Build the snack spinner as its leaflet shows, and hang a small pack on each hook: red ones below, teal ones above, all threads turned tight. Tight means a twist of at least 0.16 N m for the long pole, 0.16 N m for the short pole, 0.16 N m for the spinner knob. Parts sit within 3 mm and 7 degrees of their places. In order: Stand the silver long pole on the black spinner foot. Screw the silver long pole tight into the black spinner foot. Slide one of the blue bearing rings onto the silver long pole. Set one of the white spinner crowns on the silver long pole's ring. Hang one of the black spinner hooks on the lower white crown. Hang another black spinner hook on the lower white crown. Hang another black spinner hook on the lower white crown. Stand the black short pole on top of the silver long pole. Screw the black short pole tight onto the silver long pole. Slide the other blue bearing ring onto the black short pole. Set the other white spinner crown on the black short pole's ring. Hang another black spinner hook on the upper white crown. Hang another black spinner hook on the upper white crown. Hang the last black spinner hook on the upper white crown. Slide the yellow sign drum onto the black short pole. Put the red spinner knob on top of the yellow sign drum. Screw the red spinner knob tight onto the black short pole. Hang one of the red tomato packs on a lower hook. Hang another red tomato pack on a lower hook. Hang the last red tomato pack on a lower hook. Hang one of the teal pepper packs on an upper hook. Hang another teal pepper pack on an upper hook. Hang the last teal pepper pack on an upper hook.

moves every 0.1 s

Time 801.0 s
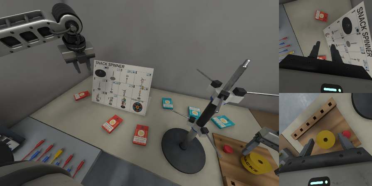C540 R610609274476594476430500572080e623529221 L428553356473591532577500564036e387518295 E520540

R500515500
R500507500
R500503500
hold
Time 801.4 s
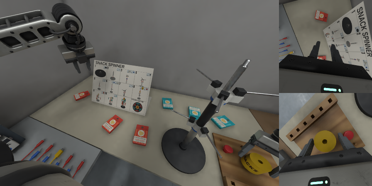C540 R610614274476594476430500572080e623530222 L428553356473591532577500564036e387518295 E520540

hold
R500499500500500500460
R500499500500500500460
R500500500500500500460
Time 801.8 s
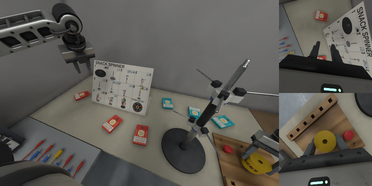C540 R610614274476594476430500572059e623530222 L428553356473591532577500564036e387518295 E520540

R500500500500500500490
R500500500500500500490
R500500500500500500490
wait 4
R500494500
R500486500
R500473500
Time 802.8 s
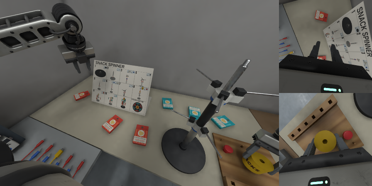C540 R610611274476594476430500572059e623530221 L428553356473591532577500564036e387518295 E520540

R499462500
R496455500500503501500
R492452499499506501500e500488486
R486450498499511500500e499486488
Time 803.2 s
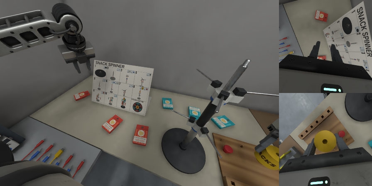C540 R608592274474594478434500575059e623525215 L428553356473591532577500564036e387518295 E520540

R481448497499515500500
R477447496500518500500
R475447496500519500500
R475447496499520501500
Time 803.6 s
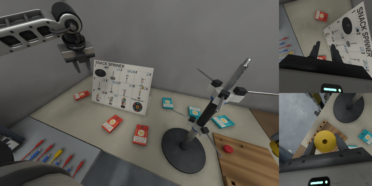C540 R599568272470594485456500590059e623521209 L428552356473591532577500564036e387518295 E520540

R475447497499520501500
R474447498500520501500e497484497
R474448500500520501500
R473449503500520500500
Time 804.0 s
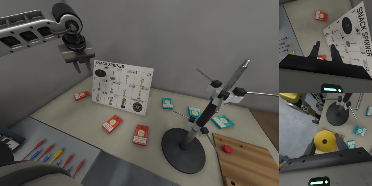C540 R587545271466594495485500599059e622515207 L428553356473591532577500564036e387518295 E520540

R472451507499520500500
R471452511499520501500
R470454515500520501500e488468515
R469456519501520500500e484465516
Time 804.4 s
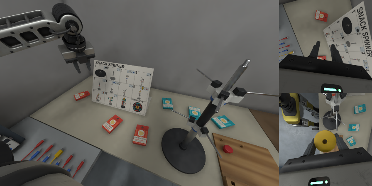C540 R574523276466594505516501599059e618503213 L428553356473591532577500564036e387518295 E520540

R469457522500520500500e481465519
R469460524500520500500e478466520
R471464524500518500500e476469519
R478474518501513501500e481477514
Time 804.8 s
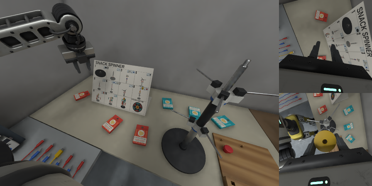C540 R561505286470594514544501590059e608487222 L428553356473591532577500564036e387518295 E520540

R487484511501508501500
R495493505
R499498501500501500500
hold
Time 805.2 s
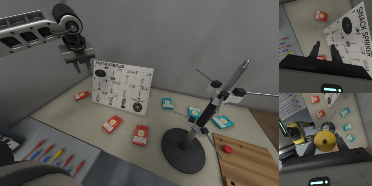C540 R557501289470594517551501586059e605484224 L428553356473591532577500564036e387518295 E520540

hold
R497502502
R493503504
R487505507
R483507510
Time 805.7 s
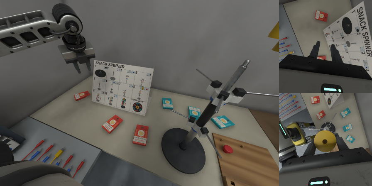C540 R554502290471594517551500586059e604483226 L428553356473591532577500564036e387518295 E520540

R483508510
R486509508
R492510505
R497512502
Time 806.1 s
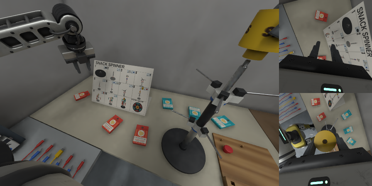C540 R548506294471594517551500586059e602483230 L428553356473591532577500564036e387518295 E520540

R500514500
R500516499e503503496
R500521500500500499500
R500526500
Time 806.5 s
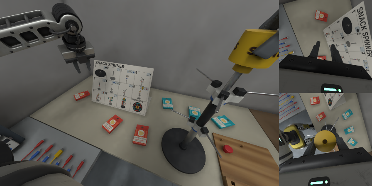C540 R548514294471594517551500586059e604484229 L428553356473591532577500564036e387518295 E520540

R501530500
R501530500
R500521500
R500512500
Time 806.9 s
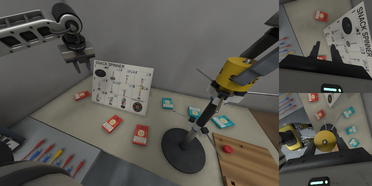C540 R548526294471594517551500586059e607489229 L428553356473591532577500564036e387518295 E520540

hold
hold
R500500500
hold
R500500500500500500516
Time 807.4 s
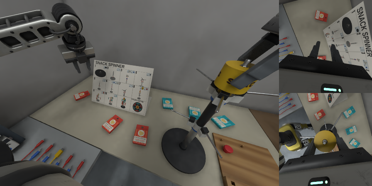C540 R548527294471594517551500586059e608489229 L428553356473591532577500564036e387518295 E520540

hold
hold
hold
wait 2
R502494499
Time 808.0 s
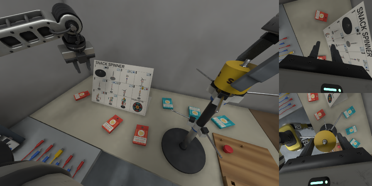C540 R548527294471594517551500586075e608489229 L428553356473591532577500564036e387518295 E520540

R504487498
R508477495e498494493
R513472493500499500500e498494491
R520481492500497499500e503501490
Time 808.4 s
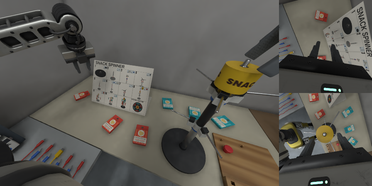C540 R553517292471594517550500587075e607487226 L428553356473591532577500564036e387518295 E520540

R527497491499495498500e509509490
R535515490498492497500e515517488
R541530489498490497475e518524486
R544538489498489496500
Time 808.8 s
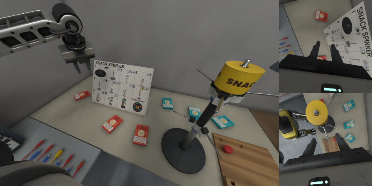C540 R569525287473596511538500592051e613495221 L428553356473591532577500564036e387518295 E520540

R544540489499489496500
R542541490499489496500
R539542491499488496500
R533546492499487496500
